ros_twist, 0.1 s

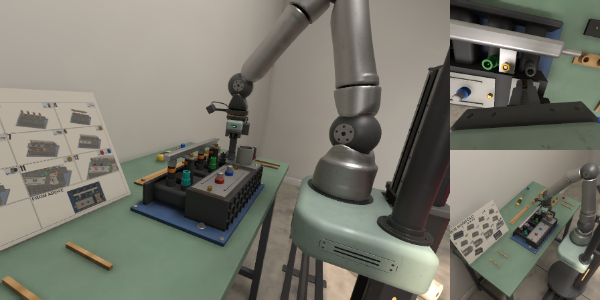R 369 -10 108, 0 0 -100, 26 -97 0, 9. Base. Camera 135 655 311, 35 -90 -26, -91 -39 12

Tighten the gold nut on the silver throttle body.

twist: {linear: {x: 0.003, y: -0.007, z: -0.001}, angular: {x: -0.01, y: 0.01, z: -1.93}}
gripper: {position: 0.000}
cmd_vel: {linear: {x: 0.000, y: 0.000}, angular: {z: 0.00}}
